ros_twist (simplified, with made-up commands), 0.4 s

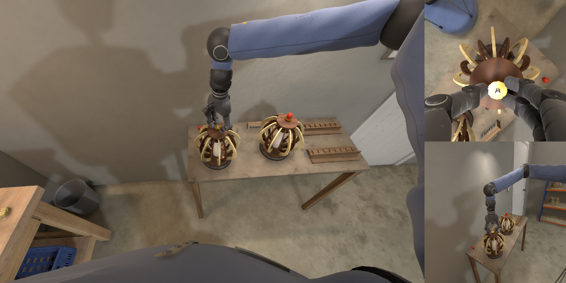R 669 52 263, 1 1 -100, 66 75 1, 21, tips 0 -22 176, 15 23 178, -15 21 178. Base. Head 8 53. Camera 132 6 863, 60 8 -80, 14 -99 0

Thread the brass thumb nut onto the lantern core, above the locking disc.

twist: {linear: {x: -0.003, y: 0.002, z: -0.001}, angular: {x: 0.00, y: 0.00, z: -0.93}}
gripper: {position: 0.007}
thumb: {thumb_x: 0.000, thumb_y: 0.000, thumb_z: 0.000}
index: {index_x: 0.000, index_y: 0.000, index_z: 0.000}
middle: {middle_x: 0.000, middle_y: 0.000, middle_z: 0.000}
cmd_vel: {linear: {x: 0.000, y: 0.000}, angular: {z: 0.000}}
head: {pan: 0.00, tilt: 0.00}
